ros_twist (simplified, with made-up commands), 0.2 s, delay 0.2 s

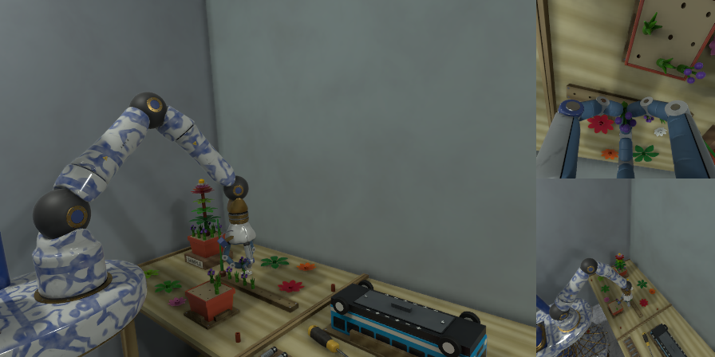R 522 -44 120, 1 -1 -100, 26 96 0, 6, tips 0 -13 132, 9 6 132, -9 5 132. Base. Camera -190 -902 599, 69 70 -18, 70 -71 -6

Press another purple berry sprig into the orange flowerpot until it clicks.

twist: {linear: {x: -0.104, y: 0.005, z: -0.034}, angular: {x: 0.00, y: 0.00, z: 0.00}}
gripper: {position: 0.000}
thumb: {thumb_x: 0.000, thumb_y: 0.000, thumb_z: 0.000}
index: {index_x: 0.000, index_y: 0.000, index_z: 0.000}
middle: {middle_x: 0.000, middle_y: 0.000, middle_z: 0.000}
cmd_vel: {linear: {x: 0.000, y: 0.000}, angular: {z: 0.00}}
